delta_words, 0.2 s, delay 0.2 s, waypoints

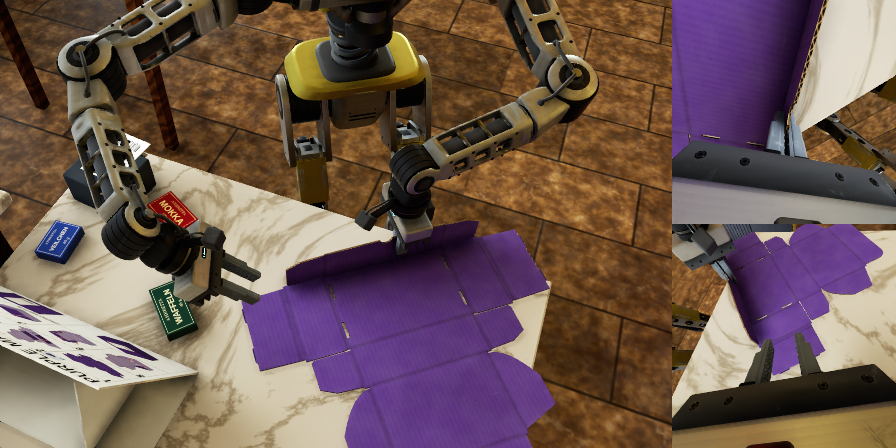R -117 848 525, 70 71 4, 5 0 -100, 30. L 131 944 672, -1 100 2, -31 -2 95, 3. Base. Camera 987, 1 80 61, 100 -2 0

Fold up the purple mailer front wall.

R right 0 L left 1 near 1 ccw 1 close 3 B500500500
